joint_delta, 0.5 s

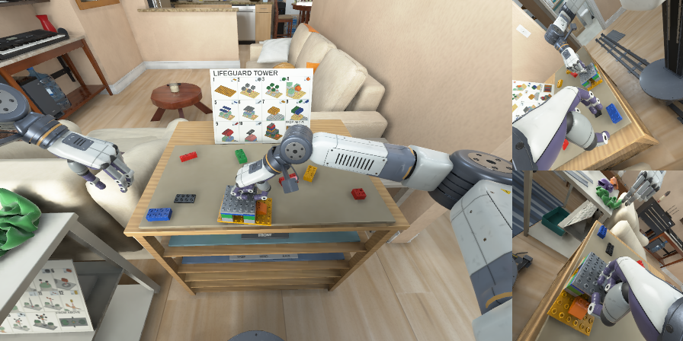R joints 80 33 -86 106 91 -55 -17, 467 16 68, 2 1 -100, 5 100 1, 8, tips 18 31 106, 18 62 108, 7 44 68, -10 42 60, -22 40 54. L joints 67 77 -54 101 122 -89 -65, 438 353 163, 0 0 -100, 0 100 0, 43, tips 15 -18 124, 24 -76 126, 7 -76 125, -10 -40 66, -21 -40 59. Torso joints 606. Base. Head 0 45. Camera 131 0 520, 71 0 -71, 0 -100 0

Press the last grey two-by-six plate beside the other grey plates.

R503500495500501503501503t500498500i500501500m500500500r500500500l500500500 L500500500500500500500499t500501500i501500500m500500500r500500499l500500500 B500500500
